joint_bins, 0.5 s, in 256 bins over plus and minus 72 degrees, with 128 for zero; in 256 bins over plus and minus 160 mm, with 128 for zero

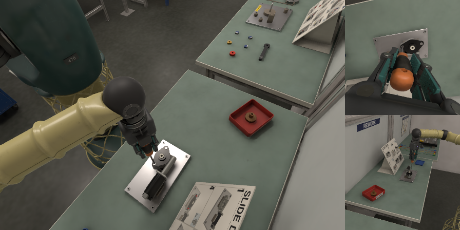R joints 90 34 98 107 92 98 -91, 696 -39 212, 1 -1 -100, 28 96 0, 30. Torso joints 705. Camera 960 -134 746, -44 36 -83, 71 70 -8

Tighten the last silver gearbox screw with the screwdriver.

131 128 125 129 130 126 225 48 126
